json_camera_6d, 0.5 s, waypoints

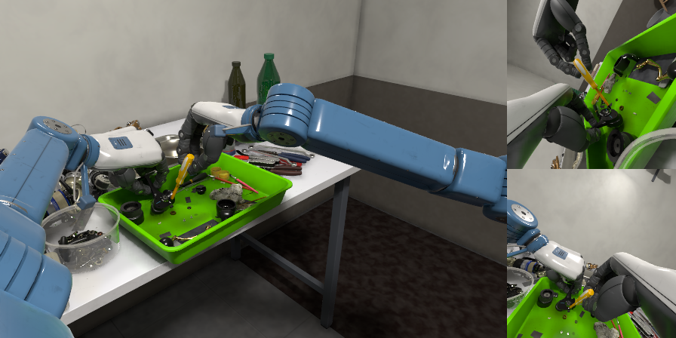R -130 -14 825, -45 67 59, -45 -74 49, 0, tips 23 53 176, 33 81 178, 8 65 172, -14 61 80, -31 59 72. L -240 38 917, 1 51 86, -81 50 -29, 0, tips 24 -53 176, 25 -80 178, 9 -64 89, -14 -61 79, -31 -59 73. Camera 492, 0 -90 -44
{"right": {"position": [-0.130, -0.014, 0.825], "rotation": [-0.767, 0.046, -0.640, -0.454, -0.743, 0.491], "gripper": 0.000, "thumb": [0.023, 0.053, 0.176], "index": [0.033, 0.081, 0.178], "middle": [0.008, 0.065, 0.172], "ring": [-0.014, 0.061, 0.080], "little": [-0.031, 0.059, 0.072]}, "left": {"position": [-0.240, 0.038, 0.917], "rotation": [0.583, 0.696, -0.420, -0.813, 0.504, -0.292], "gripper": 0.000, "thumb": [0.024, -0.053, 0.176], "index": [0.025, -0.080, 0.178], "middle": [0.009, -0.064, 0.089], "ring": [-0.014, -0.061, 0.079], "little": [-0.031, -0.059, 0.073]}}

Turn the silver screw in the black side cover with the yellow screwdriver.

{"right": {"position": [-0.132, -0.009, 0.830], "rotation": [-0.534, 0.300, -0.791, -0.709, -0.668, 0.225], "gripper": 0.000, "thumb": [0.027, 0.072, 0.170], "index": [0.029, 0.061, 0.170], "middle": [0.008, 0.065, 0.172], "ring": [-0.015, 0.060, 0.080], "little": [-0.031, 0.059, 0.072]}, "left": {"position": [-0.240, 0.044, 0.919], "rotation": [0.581, 0.695, -0.424, -0.814, 0.500, -0.295], "gripper": 0.000, "thumb": [0.028, -0.076, 0.168], "index": [0.028, -0.054, 0.166], "middle": [0.009, -0.065, 0.089], "ring": [-0.015, -0.061, 0.079], "little": [-0.031, -0.059, 0.073]}}
